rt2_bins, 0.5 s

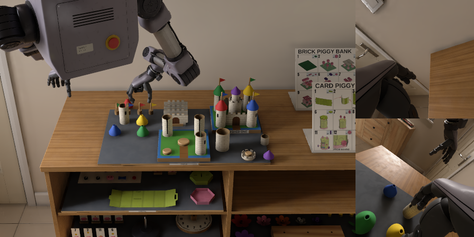R 403 -372 147, 0 0 -100, 57 82 0, 57, tips 15 11 125, 24 83 125, 5 83 125, -11 40 66, -27 38 59. L 615 -96 184, 0 0 -100, -100 0 0, 96, tips 15 12 123, 26 -105 124, 5 -106 125, -16 -106 122, -40 -102 103. Base. Camera -1389 497 1251, 74 -44 -52, -51 -86 -1

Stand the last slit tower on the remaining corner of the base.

0 179 157 119 128 127 81 102 128 128 128 128 128 128 128 128 128 128 128 128 128 128 128 128 128 128 128 128 128 0 128 128 128 128 128 128 128 128 128 128 128 128 128 128 128 128 128 128
